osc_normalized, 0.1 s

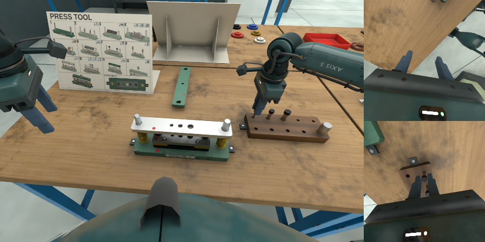R 501 -298 921, 0 0 -100, 99 -17 0, 18. L 398 271 1042, 0 0 -100, -96 -28 0, 60. Base. Head -5 48. Camera 108 -7 1321, 67 -6 -74, -9 -100 0

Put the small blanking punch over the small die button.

[0.000, 0.000, 0.000, 0.000, 0.000, 0.000, 1.00, 0.000, 0.000, 0.000, 0.000, 0.000, 0.000, -0.09, 0.000, 0.000, 0.000, 0.000, 0.000]
